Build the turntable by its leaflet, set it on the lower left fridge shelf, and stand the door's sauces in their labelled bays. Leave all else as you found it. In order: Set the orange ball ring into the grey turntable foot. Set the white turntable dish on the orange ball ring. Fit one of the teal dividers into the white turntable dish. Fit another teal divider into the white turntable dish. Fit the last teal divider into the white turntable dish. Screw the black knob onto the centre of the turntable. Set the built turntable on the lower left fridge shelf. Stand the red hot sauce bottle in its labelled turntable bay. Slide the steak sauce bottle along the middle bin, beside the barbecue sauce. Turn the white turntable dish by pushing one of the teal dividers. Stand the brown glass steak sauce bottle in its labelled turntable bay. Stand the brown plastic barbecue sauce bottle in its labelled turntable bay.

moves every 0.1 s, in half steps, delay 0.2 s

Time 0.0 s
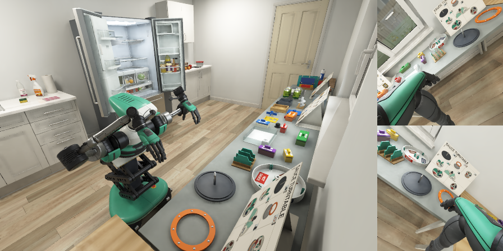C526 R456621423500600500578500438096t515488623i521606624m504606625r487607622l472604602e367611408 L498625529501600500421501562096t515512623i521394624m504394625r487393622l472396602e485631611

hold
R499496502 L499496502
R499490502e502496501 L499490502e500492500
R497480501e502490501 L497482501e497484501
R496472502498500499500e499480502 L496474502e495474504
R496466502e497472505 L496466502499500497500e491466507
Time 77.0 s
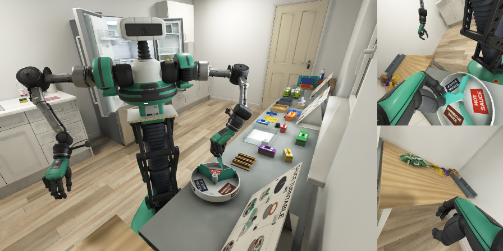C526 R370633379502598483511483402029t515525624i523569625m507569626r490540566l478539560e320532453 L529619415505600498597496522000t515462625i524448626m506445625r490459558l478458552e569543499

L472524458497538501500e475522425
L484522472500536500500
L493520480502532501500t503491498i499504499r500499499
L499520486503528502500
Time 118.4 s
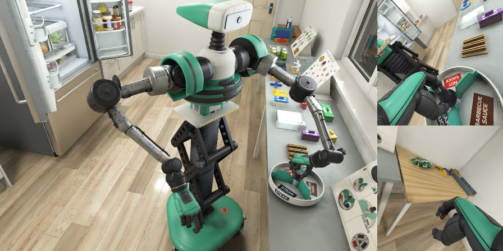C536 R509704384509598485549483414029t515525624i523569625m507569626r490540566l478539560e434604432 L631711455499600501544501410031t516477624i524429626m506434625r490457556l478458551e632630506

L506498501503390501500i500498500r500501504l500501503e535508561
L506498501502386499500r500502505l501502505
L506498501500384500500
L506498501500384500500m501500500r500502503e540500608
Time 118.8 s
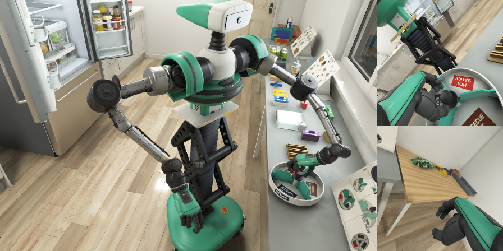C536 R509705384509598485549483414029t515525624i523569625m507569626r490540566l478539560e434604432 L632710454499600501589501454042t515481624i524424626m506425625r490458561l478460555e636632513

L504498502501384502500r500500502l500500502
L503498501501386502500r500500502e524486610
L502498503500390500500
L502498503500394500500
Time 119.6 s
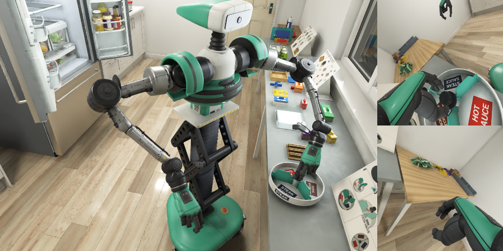C536 R509704384509598485549483414029t515525624i523569625m507569626r490540566l478539560e434604432 L633710455499600500547501588042t515482624i524424626m507424625r490460566l478461559e647627551

L499500503500442500500e494510523
L501500502500440500500
L502500503499438498500
L504500502501434497500
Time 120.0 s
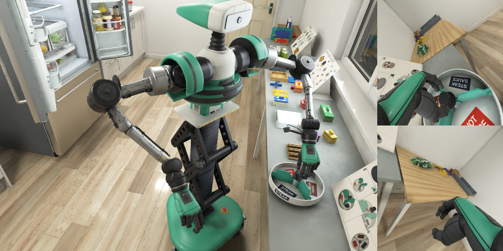C536 R509704384509598485549483414029t515525624i523569625m507569626r490540566l478539560e434604432 L632710455499600499501501600042t515482624i524424626m507424625r490460566l478461559e647626557

L504500502502418499500
L501500502502400499500
L498500501501390497500e484554448
L498500501501386497500
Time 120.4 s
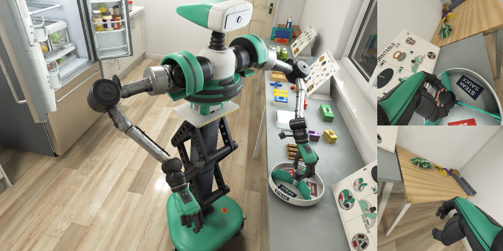C536 R509704384509598485549483414029t515525624i523569625m507569626r490540566l478539560e434604432 L633710455499600499453501588042t515482624i524424626m507424625r490460566l478461559e645632557

L498502501502384499500
L497502502504384499500e461556411
L497508502504386499500
L496512501504394499500
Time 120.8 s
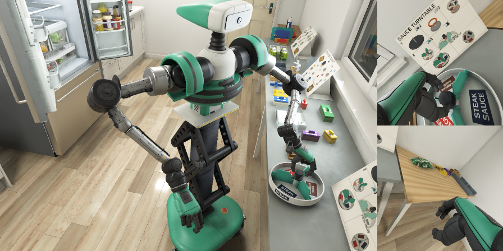C536 R509704384509598485549483414029t515525624i523569625m507569626r490540566l478539560e434604432 L633710455500600498403501524042t515482624i524424626m507424625r490460566l478461559e640644545

L495512503504432499500
L497504502504474499500
hold
L500498500500500500500
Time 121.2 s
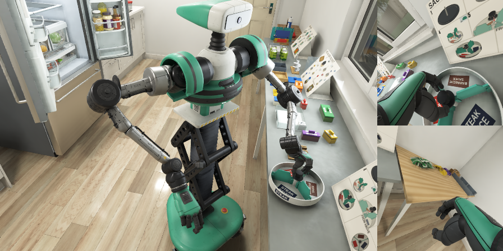C536 R509705383509598485549483414029t515525624i523569625m507569626r490540566l478539560e434604432 L632712456501600500407501464042t515482624i524424626m507424625r490460566l478461559e631654530

Lt500497500i500503500m500503500
L499502498t500495500i500506500m500505500
Lt500495500i500506500m500505500
Lt500495500i500506500m500505500
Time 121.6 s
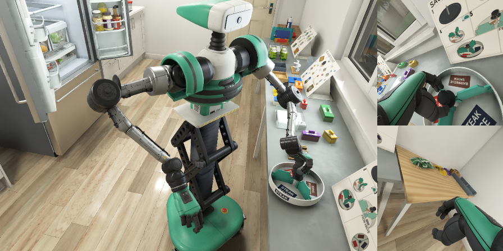C536 R509704384509598485549483414029t515525624i523569625m507569626r490540566l478539560e434604432 L632711456501600500407501463039t515480624i524426626m507426625r490460566l478461559e630654529

Lt500499500i500506500m500505500
Lt500501500i500506500m500505500
Li499501500m500505500
Li499500499m500505500
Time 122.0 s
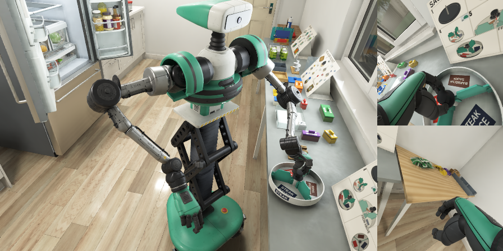C536 R509704384509598485549483414029t515525624i523569625m507569626r490540566l478539560e434604432 L632712455501600500407501463030t515477625i524433626m507433625r490460566l478461559e630654529

L498500501500508500500t500498500i499502499m500501500
L500502500500546500500t500493499i500507499m500502499r500500499e526478531
L502504499498590501500t501489498i499509499m499504498r500500497l501500497
L504502499498610501500t501489498m499505498
L502502499498614501500t501488497i499508498r500500497e545448583
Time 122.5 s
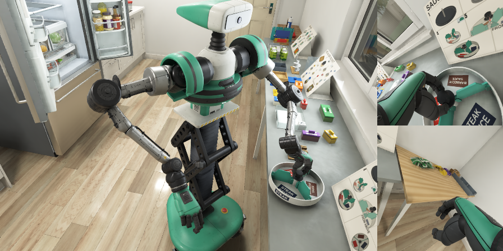C536 R509705384509598485549483414029t515525624i523569625m507569626r490540566l478539560e434604432 L632712456502600500403502477028t515477625i524433626m507435626r490460566l478461559e632652532

L502502499498614501500t501486497i499509497m500505498r500500497l501499498
L502500499499614503500t501485496l501499498
L501500497499614503500m500505498r500500497l500500498e522440560
L499500498498612501500l500500498
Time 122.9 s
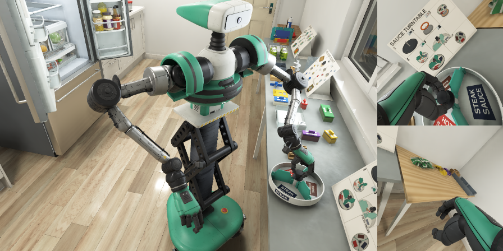C536 R509705384509598485549483414029t515525624i523569625m507569626r490540566l478539560e434604432 L633712455501600499417502556026t515477624i524435626m506437625r490460562l479461556e642641548

L499498498497592502500r500499497l500500498
L498498497497570502500e515456494
L498498497498560504500t501486497m500506498r500499498l500499498
L498498497499558503500
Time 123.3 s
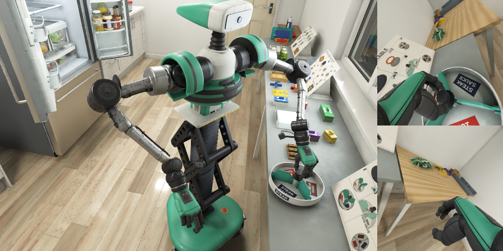C536 R509704384509598485549483414029t515525624i523569625m507569626r490540566l478539560e434604432 L633713455500600499480501598026t515476624i524434626m506436625r490460559l479460553e646630557

L498498497498554501500
L498498497497550499500t503485497r500499499l500499499
L501498497500550500500
L499498498500552500500e493530490
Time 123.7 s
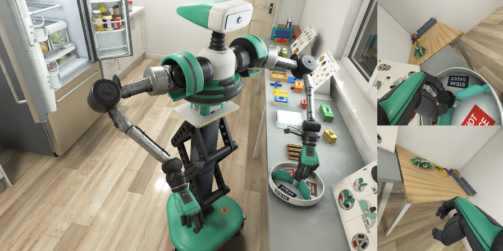C536 R509704384509598485549483414029t515525624i523569625m507569626r490540566l478539560e434604432 L633713455499600499527501596026t514477624i524435626m506437625r490459557l478459551e648622551

L499498498498568501500t501484496m500504498r499499499e487550485
L499498498498590501500
L497498499498606501500
L496498498498612501500
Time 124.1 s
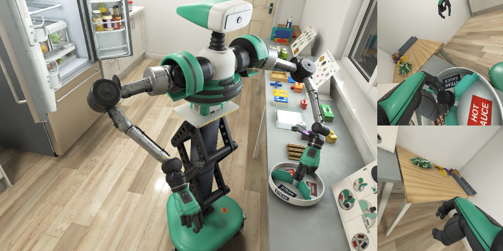C536 R509704384509598485549483414029t515525624i523569625m507569626r490540566l478539560e434604432 L633713455499600499559501580026t516477624i524435626m506437625r490458556l478458551e647628549

L496498498498614501500t499485496m500505498
L494500499498616501500e465504386
L494500499499616498500
L494500499499616498500e456488397
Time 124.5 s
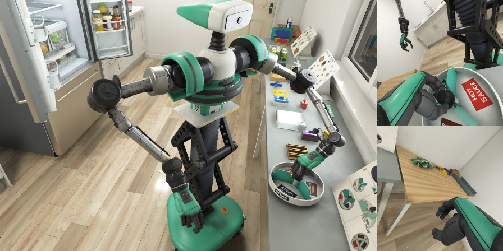C536 R509704384508598485549483414029t515525624i523569625m507569626r490540566l478539560e434604432 L632713455498600499599502514026t516476624i524434626m506437625r490457556l478458551e643634531

L494500499499616498500
L494500499499616498500e463484431
L494500499502590499500
L496500498502546499500
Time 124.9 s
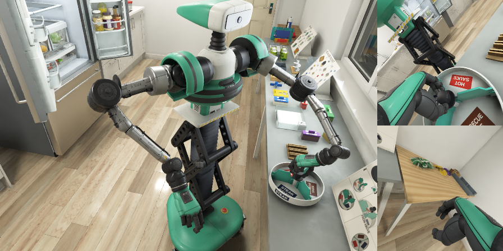C536 R509704384508598485549483414029t515525624i523569625m507569626r490540566l478539560e434604432 L632712455498600500569501427026t516476624i525434626m506437624r490457556l478458551e633632508

hold
hold
Lt497486497i498511497m500504499
hold
